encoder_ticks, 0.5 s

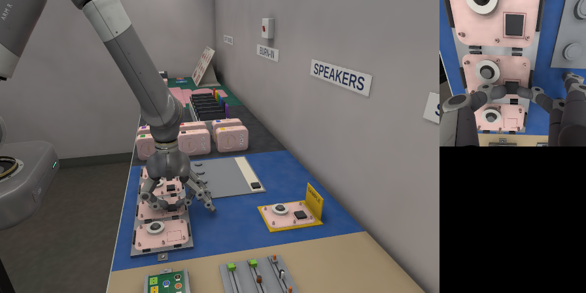R joints -31 29 -27 132 23 30 -25, 447 41 823, 0 0 -100, 100 -7 0, 18, tips 0 -24 158, 30 104 172, 0 18 160, -30 106 171. Torso joints 731. Base. Camera 419 -644 1307, 22 89 -41, 97 -25 -2
1696,2373,1738,3547,2308,2387,1766,18,0,-24,158,30,104,172,0,18,160,-30,106,171,731,0,0,2048

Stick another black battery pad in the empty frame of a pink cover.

1706,2382,1748,3547,2320,2376,1760,19,0,-25,157,30,108,169,0,19,159,-30,108,169,731,0,0,2048
